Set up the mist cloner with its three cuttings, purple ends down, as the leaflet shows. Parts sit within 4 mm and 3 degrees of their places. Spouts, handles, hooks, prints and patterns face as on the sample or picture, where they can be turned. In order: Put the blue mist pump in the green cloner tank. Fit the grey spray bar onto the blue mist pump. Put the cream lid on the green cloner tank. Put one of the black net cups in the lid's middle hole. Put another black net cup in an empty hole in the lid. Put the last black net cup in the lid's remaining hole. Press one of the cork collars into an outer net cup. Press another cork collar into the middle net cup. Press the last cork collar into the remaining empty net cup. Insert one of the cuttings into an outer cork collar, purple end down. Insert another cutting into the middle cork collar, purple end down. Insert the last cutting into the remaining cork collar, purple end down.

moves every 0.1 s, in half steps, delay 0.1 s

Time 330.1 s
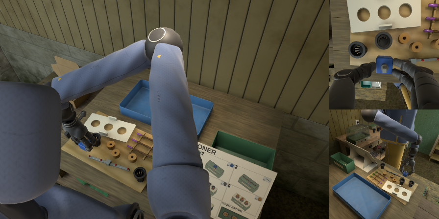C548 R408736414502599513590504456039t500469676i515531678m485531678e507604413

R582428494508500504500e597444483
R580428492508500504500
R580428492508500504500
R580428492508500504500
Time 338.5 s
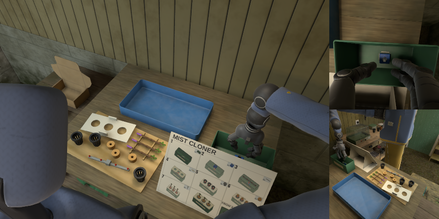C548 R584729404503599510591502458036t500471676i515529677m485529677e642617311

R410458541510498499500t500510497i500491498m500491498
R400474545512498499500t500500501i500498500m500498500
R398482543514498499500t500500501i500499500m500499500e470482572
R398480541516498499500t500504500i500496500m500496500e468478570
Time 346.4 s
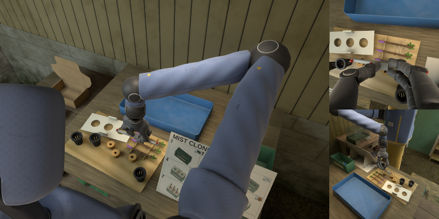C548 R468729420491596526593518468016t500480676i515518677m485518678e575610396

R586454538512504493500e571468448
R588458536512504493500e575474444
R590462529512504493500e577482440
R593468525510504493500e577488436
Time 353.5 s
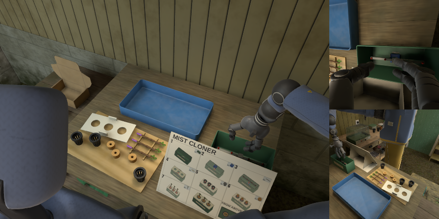C548 R578723411482597515585523453065t500455676i515543678m485543678e644620305

R413484569510524493500t500475500i500528500m500528500
R415484566512524493500t500476500i500525500m500525500
R415482564512526495500e465480590
R415482564512526497500t500490500e459472590
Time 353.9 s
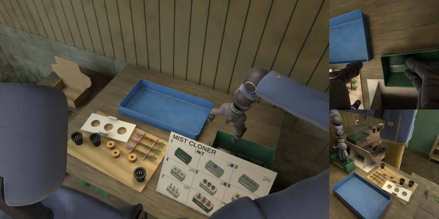C548 R560720427491597524576523439126t500425677i515574679m485574679e637615326

R413482567512526497500e453478595
R413484565512524497500e449488595
R411486563512524499500t500500499e443488593
R411486561512524499500e439488591
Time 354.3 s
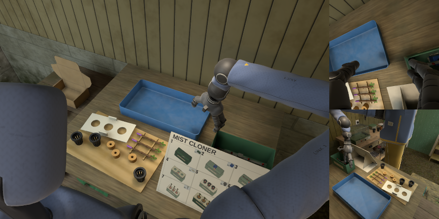C548 R544718440497595532565526429132t500422677i515576679m485576679e628610343

R409484557510524501500e436490587
R407486555510524505500e432492584
R402490551508522508500t500500501
R400492543507522510500
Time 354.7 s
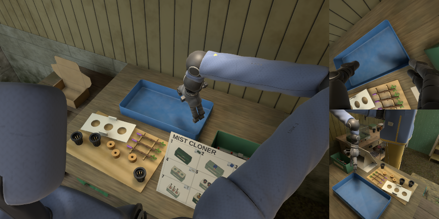C548 R524715454502592539550533420131t500422676i515576679m485576679e613607364

R398498533505522512500
R395502525503522514500e435508561
R395508517499520514500e433512559
R392514509495520514500e433520557
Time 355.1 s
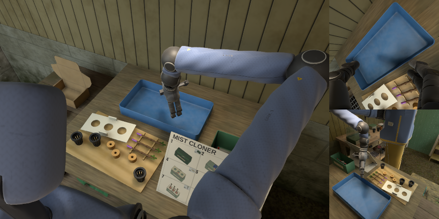C548 R499716462499592540531538413131t500422677i515576679m485576679e593608383

R392520506493522514500e427524558
R392522500491522512500e421522556
R394526495491522510500
R394528493491522510500
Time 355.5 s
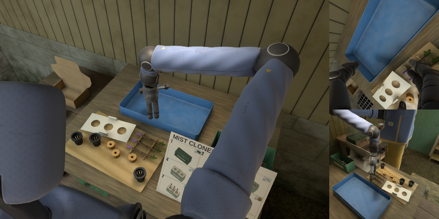C548 R476722463497594534511534407131t500422677i515576679m485576679e575612397

R395530491489522511500
R397532491488522509500
R395532489488522509500e416534538
R395530489488522509500e412530535
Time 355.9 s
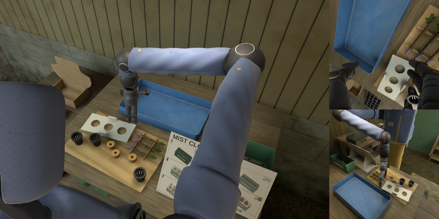C548 R456728461496596527495527404131t500422677i515576679m485576679e561618404

R395530489488522507500
R397532489488522507500
R401530489488522507500e409506521
R411528491490520507500e413498516
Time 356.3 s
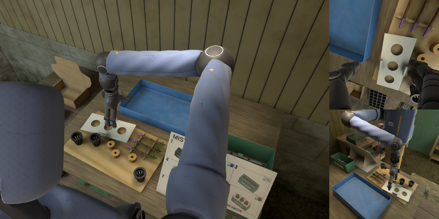C548 R433736459494598518477516404131t500422677i515576679m485576679e540625412

R434516493494514504500
R458512494496508502500
R480506497498504502500
R492500498
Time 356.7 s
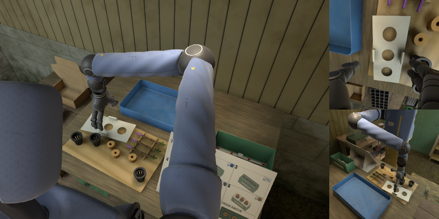C548 R420740458494599514467511406131t500422677i515576679m485576679e525626415

hold
R498498498500500500500
hold
hold
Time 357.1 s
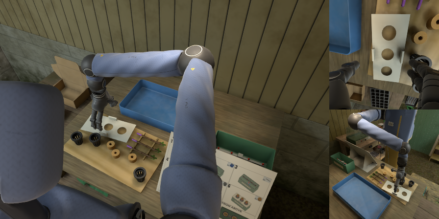C548 R420740458493599514467511406131t500422677i515576679m485576679e525626415

hold
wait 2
R500498496
hold
hold
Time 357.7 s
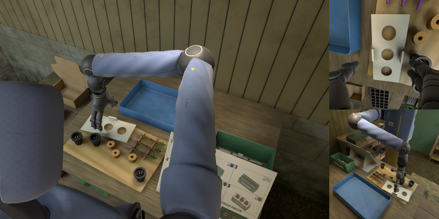C548 R420740458493599514467511406131t500422677i515576679m485576679e525626415

hold
R496508500496500496500e482494501
R498518502492500492500e458492504
R498530504485498489500e442484503
R496538502483498487500e422480502
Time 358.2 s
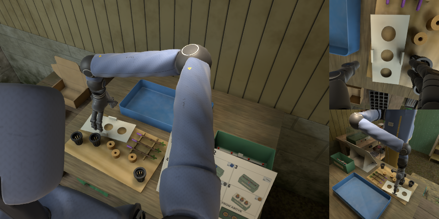C548 R421743458496599511467509406131t500422677i515576679m485576678e522625415

R496538502485500487500e428492502
R498526504490500491500e444498501
R500528498494500494500e468518502
R500528494e480522501
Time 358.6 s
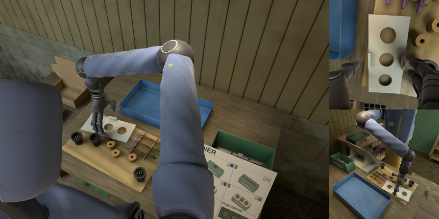C548 R420751459504600499468501405131t500422677i515576679m485576678e507621416

R500522496e488518501
R498520496e492520500
Re496516502
hold
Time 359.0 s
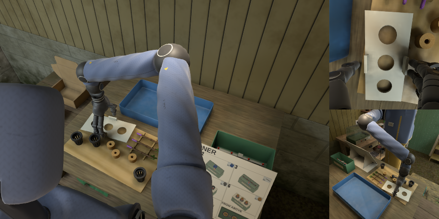C548 R420757458505600498468500405131t500422677i515576679m485576678e505626416

R500498498
Rt500504500i500497500m500497500
Rt500512500i500489500m500489500
hold
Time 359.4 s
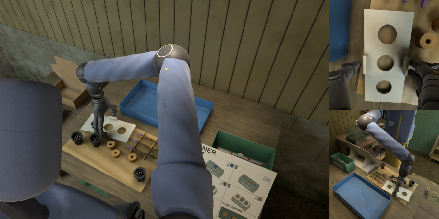C548 R420757458505600498468500405130t500423677i515575679m485576678e505626416

R498498498t500507500i500497500m500496500
Rt500501501i500498501m500498501
Rt500512501i500490501m500490501
Rt500523501i500481501m500481501
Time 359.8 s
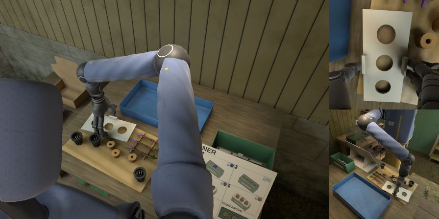C548 R420757458505600498468500405114t500431677i515568679m485568679e505626416

Rt500524500i500481501m500481501
Rt500527499i500478500m500478500
hold
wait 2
R500482504
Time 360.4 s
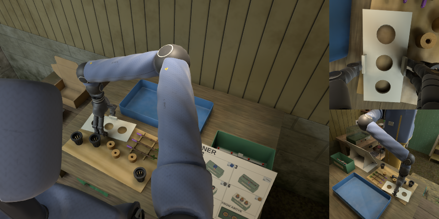C548 R420757458505600499468500405110t500434677i515566679m485566679e505626416

R503464512
R507448516
R511438513
R520422505
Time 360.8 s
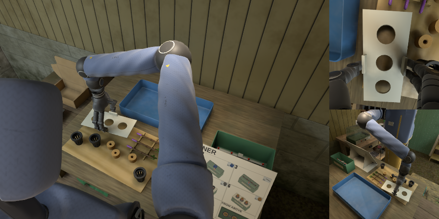C548 R422749461505600498468500405110t500434677i515566679m485566679e506622416

R530412494e530440492
R535402488e527408485
R537398484498502500500e531406480
R545398482e545422480
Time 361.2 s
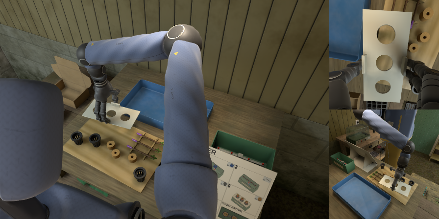C548 R429727460505600499468500405110t500434677i515566679m485566679e515601412

R555408479500502498500e551422475
R569420474500502498500e556418469
R583434470498502500500e572434468
R592452465498504500500e589458469
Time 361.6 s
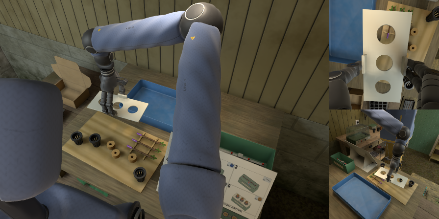C548 R442712455505600499467501406110t500434677i515566679m485566679e525588407

R596466465e593474469
R600476465e593484469
R600484465498502498500e592490467
R598492463e590494465
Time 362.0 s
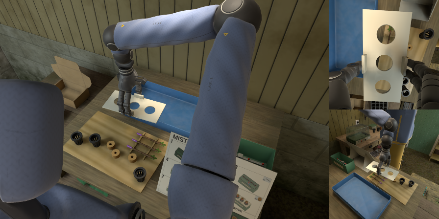C548 R467705447505600499465501406110t500434677i515566679m485566679e551579397

R600496463498502500500e592498461
R600496463e590500459
R602498463498502498500e588500455
R600496463e586500452
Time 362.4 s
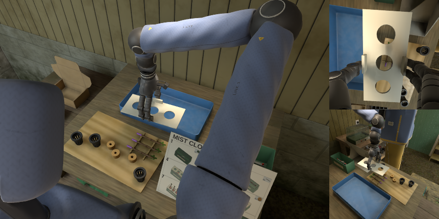C548 R487705440504600499464500407110t500434677i515566679m485566679e567578390

R598496463500502498500e585502448
R600496463e585504444
R600496463498502500500e583506440
R600496463e581506436
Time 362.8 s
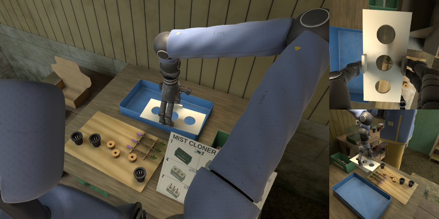C548 R509705432505600499463501407110t500434677i515566679m485566679e587578377

R598498463500502498500e579510434
R600496463500502498500e575512432
R600496463500502498500e572512428
R598496463e568514426
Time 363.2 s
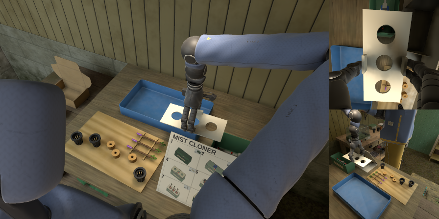C548 R535705423504600499461500408110t500434677i515566679m485566679e608580357

R598498463500502498500e566518425
R600500463e562522423
R600502465500502498500e560526423
R600506465500504498500e556528423
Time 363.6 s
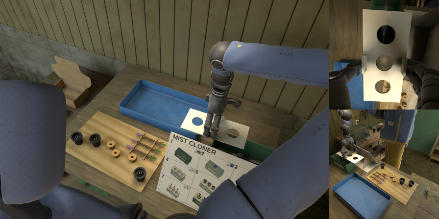C548 R555706415504600499461500408110t500434677i515566679m485566679e619583344

R598512465e552532425
R594524465e548540429
R586534468500502498500e545554438
R567548475
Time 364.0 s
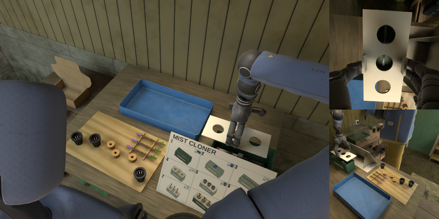C548 R577710408504600498459500409110t500434677i515566679m485566679e631589327

R543554484
R518546491
R502534496
R496518498
